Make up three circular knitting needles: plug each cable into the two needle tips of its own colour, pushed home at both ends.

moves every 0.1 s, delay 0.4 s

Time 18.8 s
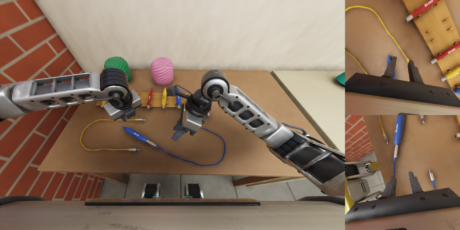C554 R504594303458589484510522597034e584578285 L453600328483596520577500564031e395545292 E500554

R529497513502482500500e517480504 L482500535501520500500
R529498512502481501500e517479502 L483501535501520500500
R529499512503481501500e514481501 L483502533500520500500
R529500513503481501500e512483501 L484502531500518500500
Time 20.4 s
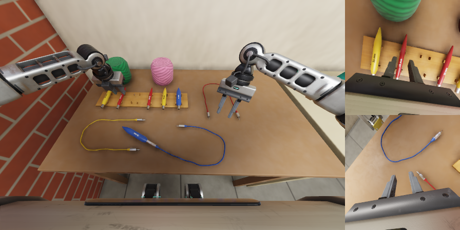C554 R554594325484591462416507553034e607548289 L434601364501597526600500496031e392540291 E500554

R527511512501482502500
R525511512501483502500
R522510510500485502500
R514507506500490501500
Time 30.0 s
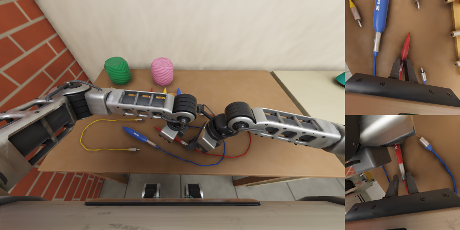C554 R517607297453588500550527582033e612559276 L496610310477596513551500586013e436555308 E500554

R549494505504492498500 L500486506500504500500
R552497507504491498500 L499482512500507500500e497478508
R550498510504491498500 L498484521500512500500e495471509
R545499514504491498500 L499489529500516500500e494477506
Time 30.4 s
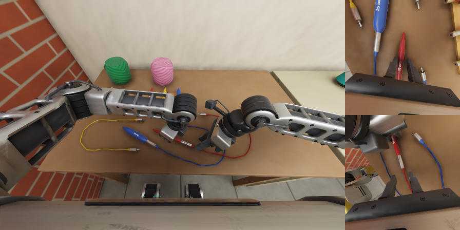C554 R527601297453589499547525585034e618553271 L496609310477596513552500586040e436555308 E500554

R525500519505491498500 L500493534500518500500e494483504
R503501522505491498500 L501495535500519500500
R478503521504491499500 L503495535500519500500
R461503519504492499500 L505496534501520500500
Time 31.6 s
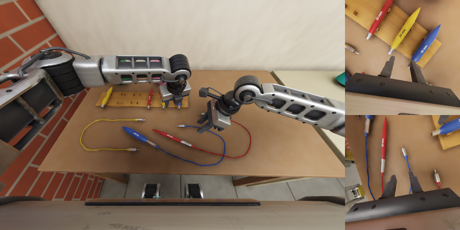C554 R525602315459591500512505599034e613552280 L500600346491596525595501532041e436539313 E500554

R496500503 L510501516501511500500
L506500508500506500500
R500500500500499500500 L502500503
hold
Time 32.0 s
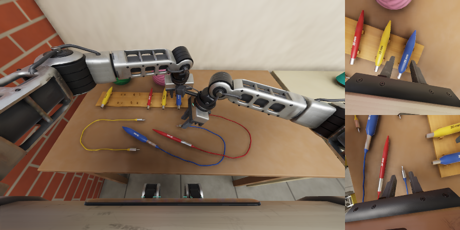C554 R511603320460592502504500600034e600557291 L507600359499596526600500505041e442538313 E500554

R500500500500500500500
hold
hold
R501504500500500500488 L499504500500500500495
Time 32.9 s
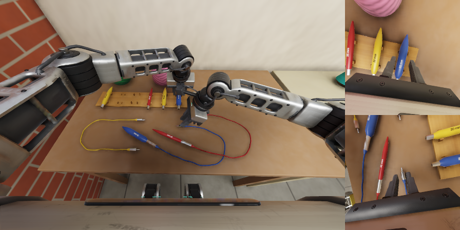C554 R511604321460591501503500600022e599557292 L509601362501596527600500497036e445538313 E500554

hold
hold
R500500500500500500478 L500500500500500500464
hold
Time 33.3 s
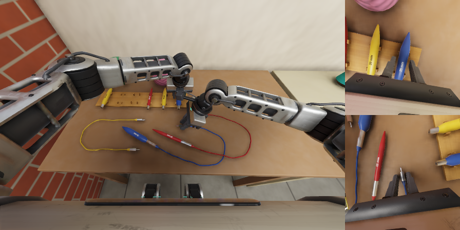C554 R511610321460591501503500600022e599559291 L509607362501596527600500497036e446541313 E500554

hold
hold
hold
R500498500
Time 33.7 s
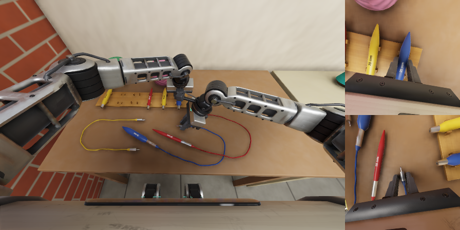C554 R511610321460592501503500600011e599560290 L509607362501596527600500497023e446542313 E500554

R500495500500501500500
R500492498499504500500
R499490497498508500500
R499492495498513501500
R498495493497517501500
R498497492497519501500
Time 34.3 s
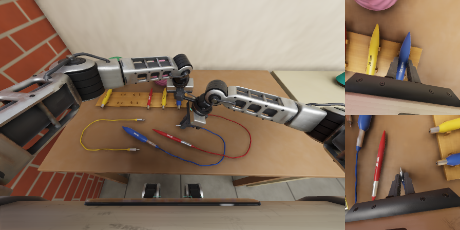C554 R511609321460591502504500600011e599559291 L509607362501596527600500497023e446542313 E500554

R498498493497519501500
R498498493496519501500
R498498494496519501500
R497497496497519501500
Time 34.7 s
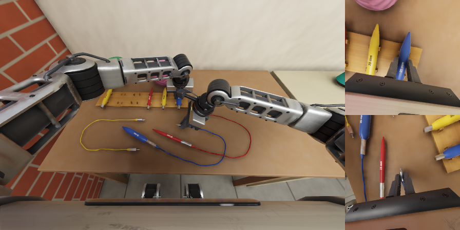C554 R510606319460591506522503598011e600560290 L509607362501596527600500497023e446542313 E500554

R496497499497519502500
R496498504498519502500
R497499507498519502500
R498499509498519503500
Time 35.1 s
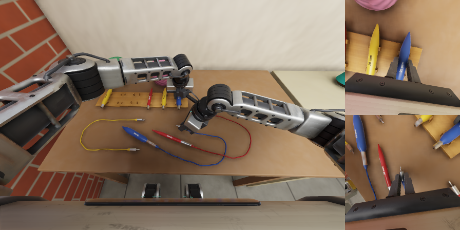C554 R510605316461591513548509587011e600562288 L509607362501596527600500497023e446542313 E500554

R499500510498520503500
R499501510498520502500
R499500511498519503500
R500500511498519503500
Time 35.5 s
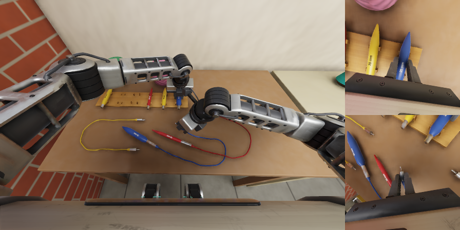C554 R508604317463591520570513570011e598565288 L509607362501596527600500497023e446542313 E500554

R500501510499519503500
R500501510499519503500
R500500511499519503500
R500501511500519503500
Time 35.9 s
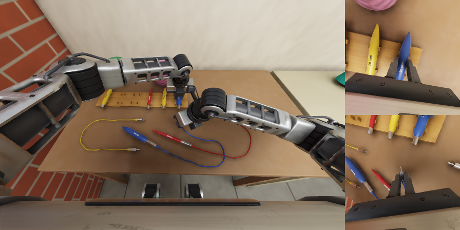C554 R508604321466590528587519546011e595568287 L509607362501596527600500497023e446542313 E500554

R500501511500518503500
R501503512500514503500e493503501
R500504513500510502500
R500504513500506501500
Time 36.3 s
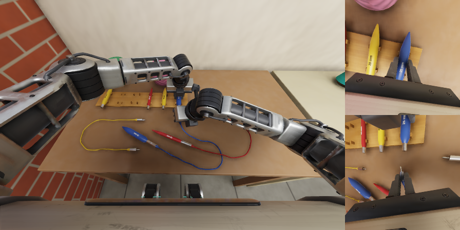C554 R508604326471589535595523520011e591572287 L509607362501596527600500497023e446542313 E500554

R500503510
R500502506
R500501502
hold
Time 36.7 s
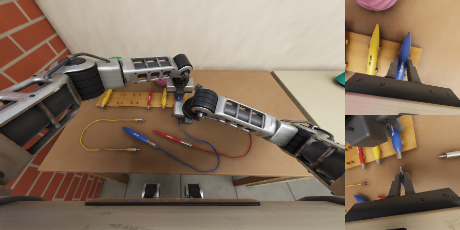C554 R508605331476588541596527499011e588574287 L509607362501596527600500497023e446542313 E500554

hold
R500501502
R500501504
R500500505
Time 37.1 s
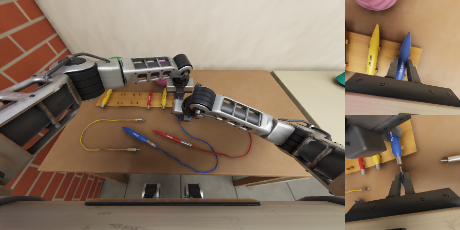C554 R508606334476588541596528497011e587574288 L509607362501596527600500497023e446542313 E500554

R500500505
R500500507 L500500499
R500500509 L500500498
R501500512502500500500 L500501495498500500500
R501500511 L500501494497500500500
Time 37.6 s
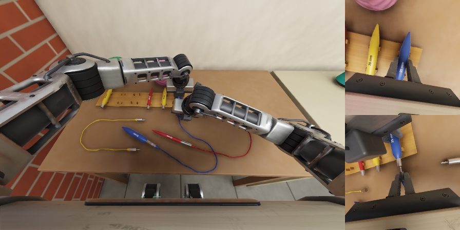C554 R508607335476588541596528497011e587574288 L509607362501596527600500497023e446542313 E500554

R501500512503501500500 L500501492
R501499512503501500500 L500502490496500500500
R501499512 L501502490
R502499512 L502502489
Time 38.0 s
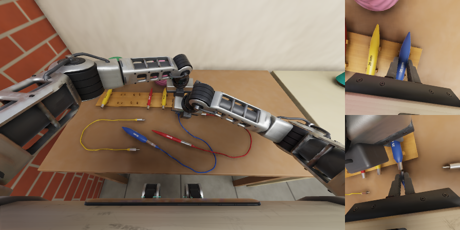C554 R508607338476588541596528498011e587573289 L508607362501596527600500497023e446542313 E500554

R502499512
L502502489
R502499509 L502502492
R502499506502502500500 L502501495497500500500
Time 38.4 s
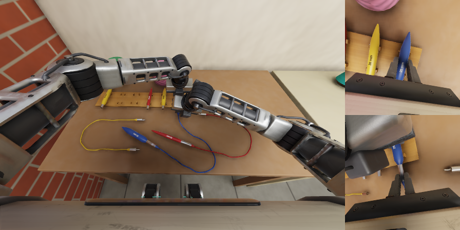C554 R507607339475588541596528498011e586573289 L508607362501596528600500497023e445542313 E500554

R502500503501501500500 L502501498499500500500
R502500500500501500500 L502500500
R501500499 L502500500500500500500
L501500501
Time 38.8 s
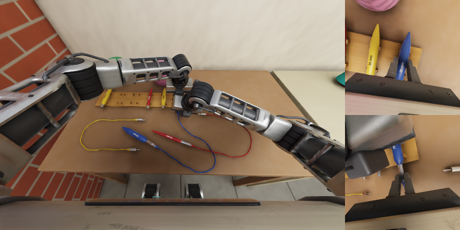C554 R507607339475588541596528498011e586573289 L508607362501596527600500497023e445542313 E500554

hold
hold
R500500499500500499511 L500500501500500500514
hold
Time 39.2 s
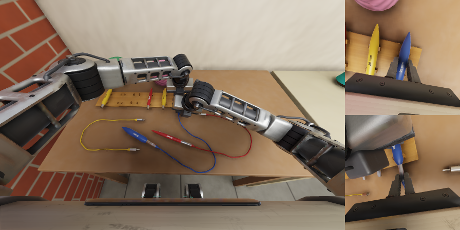C554 R508607339476588541596528497011e586573289 L509607362501596527600500497023e446542313 E500554

R500500499500500500500
hold
R500499499
R500496498 L500499500
R501491496500499500512 L500496500
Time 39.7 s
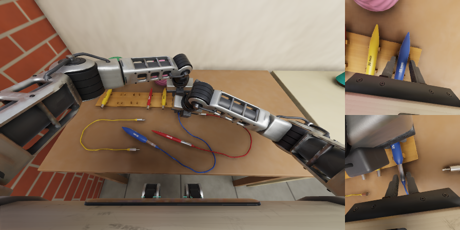C554 R508607339476588541596527497022e586573289 L509607362501596527600500497037e446542313 E500554

R502484492500498500500 L500493500
R504483491500494499500 L497489500500500500494
R507487494500489497500 L494486500
R510493498500485497500 L488485501
R512497500500483497500 L482488500
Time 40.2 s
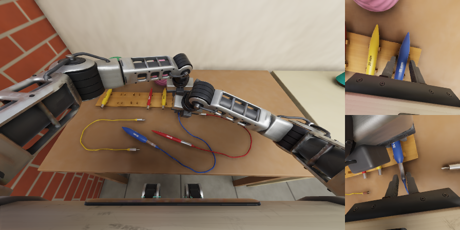C554 R508605338476588541596528498024e587573289 L509607362501596527600500497037e446541313 E500554

R512499500501482497500 L475491500
R512499501501482497500 L471495501
R512499501501482497500 L468498501
R513500501501482497500 L468499501
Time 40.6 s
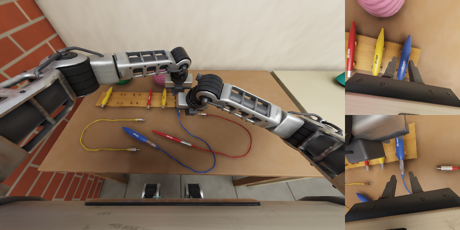C554 R511599335473589537596525512034e591569290 L506601362501596527600500497031e443539313 E500554

R513500501502482497500 L467500501
R513500501502482497500 L467502500499500500500
R512501501502482497500 L468504500
R512502501502482498500 L471504500
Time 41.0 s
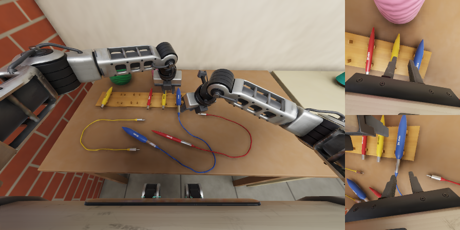C554 R516599335468590530591520537034e597564288 L494599363501596527600500497031e431537312 E500554

R513502501502482498500 L476504500
R514501501503482498500 L482504501
R513501501503481498500 L488503501
R513502501503481498500 L494501500
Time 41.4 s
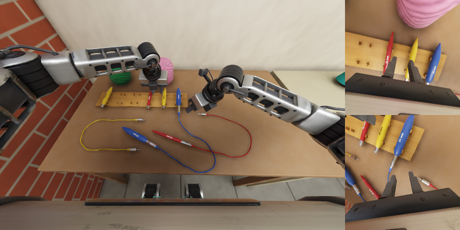C554 R521599336465590524578515561034e602561287 L480599363501596526600500497031e420537309 E500554

R513503501503482498500 L498500500
R513503501503482498500
R512503501503482499500
R512503501503482499500
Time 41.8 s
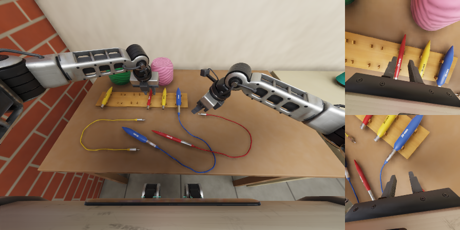C554 R527600336462591517559510580034e606558285 L472601363501596526600500497031e414537307 E500554

R512503501504483499500
R511503501503484499500
R509503501502488499500
R505502500501493500500
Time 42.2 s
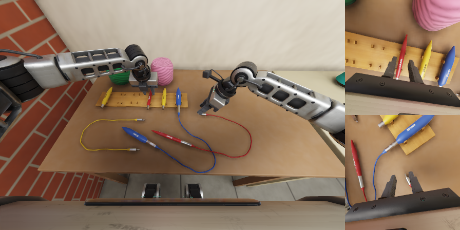C554 R532601336460591510536505593034e609556283 L471601363501596526600500497031e413537306 E500554

R502501500501497500500
hold
hold
R500504500500500500488 L499504500500500500496
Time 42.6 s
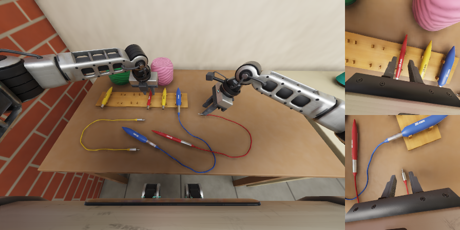C554 R537602337460591505514501599034e610555283 L471601363501596526600500497031e413537306 E500554

R500509500500499500500 L499509500
R501515500 L498515500
R501518500500499500500 L499517500
R500515499 L500514500
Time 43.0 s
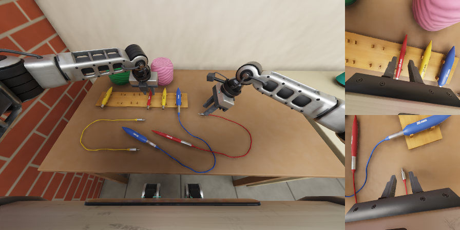C554 R538602337459591505511500599034e610555282 L471601363501596526600500497031e413537306 E500554

R500508499 L500508501
R500503500
hold
hold
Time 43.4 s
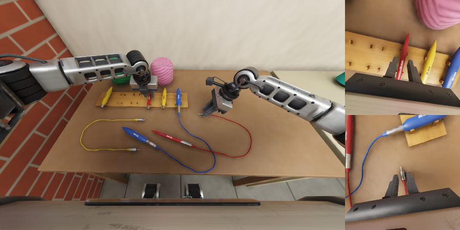C554 R538608337459591504510500600022e609557282 L471606363501597526600500497027e414540306 E500554

R500500500500500500478 L500500499499500500473
hold
hold
hold
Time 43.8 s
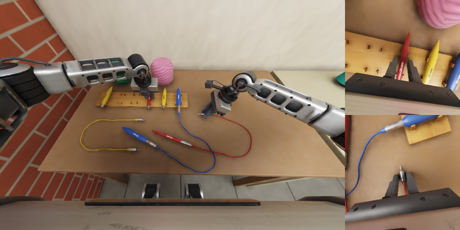C554 R538610337459591504510500600022e609557281 L471608363501596526600500497027e414541306 E500554

R500499500
R500498500
R500495500500501500500 L500498500
R500492499499504500500 L500494500
R499490497498507500500 L500489500
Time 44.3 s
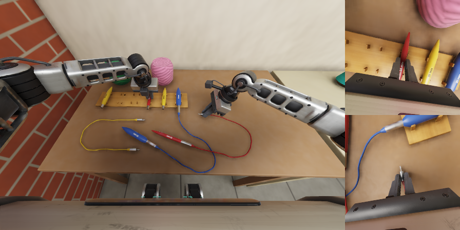C554 R538610337459591504510500600011e609558282 L471608363501597525600500497013e414541306 E500554

R499491495498512500500 L500484500
R499494494497516500500 L502481500
R499496494497517501500 L508482499
R499497494497518502500 L515487498
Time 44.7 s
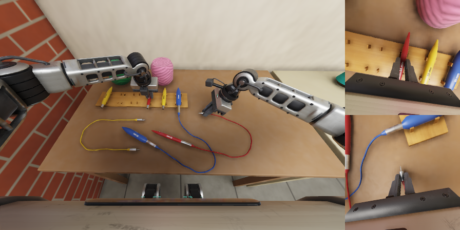C554 R538608336459591505514501599011e609557281 L471607363501597525600500497013e414540306 E500554

R500498493497519502500e506496493 L524492497e516493508
R500498493497518501500 L532496495
R499498493497518502500 L537500494
R499499493497518502500 L539502494
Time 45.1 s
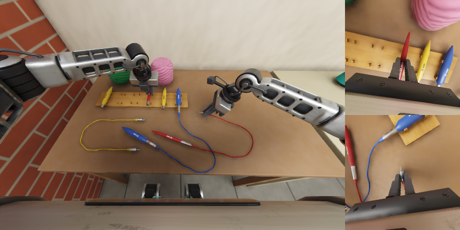C554 R537605334460591510536505593011e611556279 L473599363501597525600500497013e414537307 E500554

R499499493497519502500 L540502494
R499499493497519502500 L540503494
R499500493497518503500 L540504494
R499500493498518503500 L540505494501500500500
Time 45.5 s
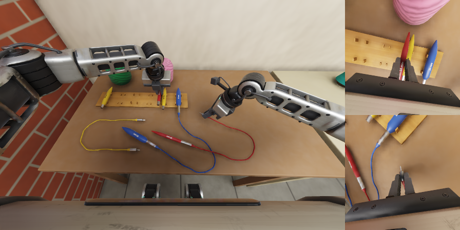C554 R537605331462591517559510580011e614555276 L487598361501597525600500497013e423536310 E500554

R500500493498518503500 L540505494
R500501492498519503500 L540505494
R499502493498519503500 L540506494
R499502493499518503500 L540507494
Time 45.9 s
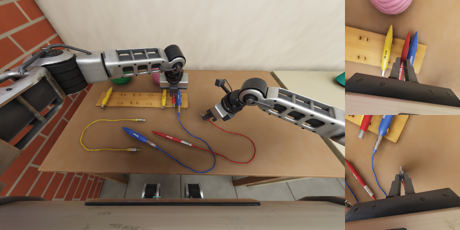C554 R537604328464590524578515560011e615556274 L504600358501597525600500497013e437538313 E500554

R500502493499518503500 L538507494
R500502493499519503500 L535508493500500500500
R499502493499518504500 L528508492
R500503494499517503500 L519508491
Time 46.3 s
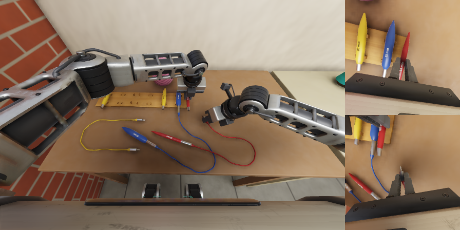C554 R536605325468589531591520536011e616558271 L521602356500597526600500497013e454539313 E500554

R500504496500514502500 L510507491
R499504497500510502500 L504506491
R500504498 L501504493
R500503499500502500500 L500502496
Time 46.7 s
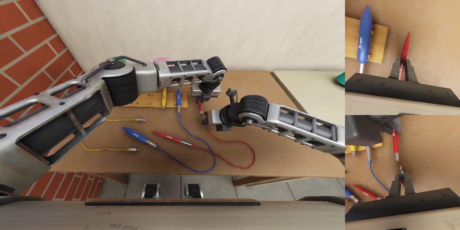C554 R536606322472588538596526511011e615561268 L535606352500597526600500497013e469541309 E500554

hold
hold
hold
hold
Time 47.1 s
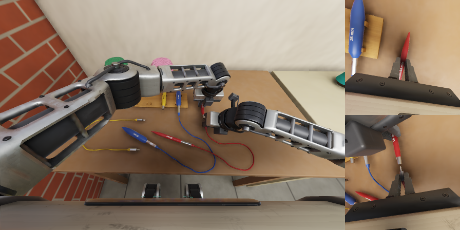C554 R536607321475588541596528499011e614564267 L537608349501597526600500497013e471543308 E500554

R500501502
R500501503
R500500504
R500500506 L500500499
R500500509 L500500498499500500500
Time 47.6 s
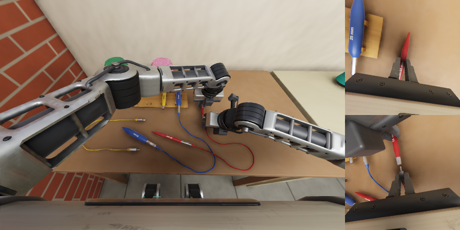C554 R536608321476588541596527498011e614564267 L537608349500597526600500497013e471543308 E500554

R501499511502500500500e500498505 L501500495498500500500
R501500511e500498505 L501500493497500500500
R501499512503500500500 L501501492497500500500
R501499512 L501501491
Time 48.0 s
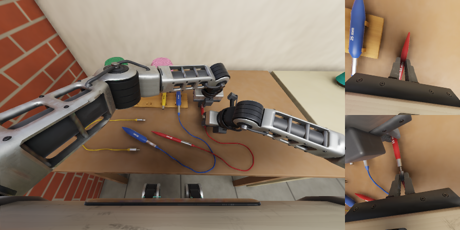C554 R536608323476588541596528498011e614564267 L536608349500596527600500498013e470543308 E500554

R502499511503501500500 L502501490496501500500
L503501489
hold
hold
